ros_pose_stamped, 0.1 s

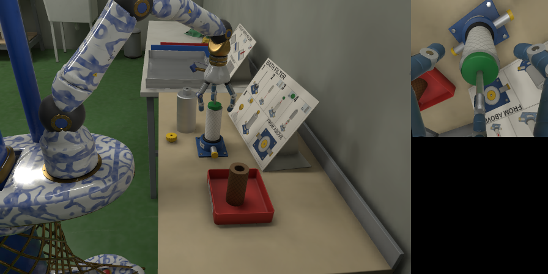R 514 202 186, 1 0 -100, 92 40 0, 95, tips 0 -56 147, 48 28 147, -48 28 146. Base. Camera 271 -787 691, 18 82 -54, 98 -18 6
pose: {position: {x: 0.5139, y: 0.2019, z: 0.1858}, orientation: {x: 0.547, y: 0.837, z: 0.000, w: 0.003}}
gripper: {position: 0.0951}
thumb: {thumb_x: 0.0000, thumb_y: -0.0556, thumb_z: 0.1465}
index: {index_x: 0.0480, index_y: 0.0276, index_z: 0.1466}
middle: {middle_x: -0.0480, middle_y: 0.0280, middle_z: 0.1465}
base: {forward: 0.0000, left: 0.0000, turn_left: 0.000}

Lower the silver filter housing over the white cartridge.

pose: {position: {x: 0.5140, y: 0.2020, z: 0.1925}, orientation: {x: 0.547, y: 0.837, z: 0.001, w: 0.004}}
gripper: {position: 0.0957}
thumb: {thumb_x: 0.0000, thumb_y: -0.0552, thumb_z: 0.1464}
index: {index_x: 0.0479, index_y: 0.0276, index_z: 0.1465}
middle: {middle_x: -0.0478, middle_y: 0.0280, middle_z: 0.1464}
